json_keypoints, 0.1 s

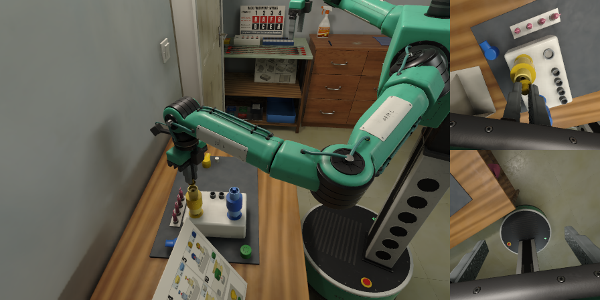R 494 -79 476, 0 0 -100, 0 -100 0, 110. L 556 619 236, 0 0 -100, -10 -99 0, 11. Base. Camera 197 1049 764, 39 -68 -62, -88 -48 -2
{"right": {"points": [494.0, -79.3, 595.7, 493.9, -14.5, 475.6, 493.9, -144.5, 475.9]}, "left": {"points": [555.5, 618.7, 355.6, 554.4, 603.8, 235.5, 557.6, 634.5, 235.7]}, "base": [0.0, 0.0, 0.000]}

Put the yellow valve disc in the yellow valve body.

{"right": {"points": [494.7, -79.7, 595.3, 494.6, -14.8, 475.3, 494.6, -144.8, 475.4]}, "left": {"points": [554.2, 621.7, 352.8, 552.5, 607.3, 232.8, 555.5, 636.0, 232.8]}, "base": [0.1, 0.0, 0.000]}
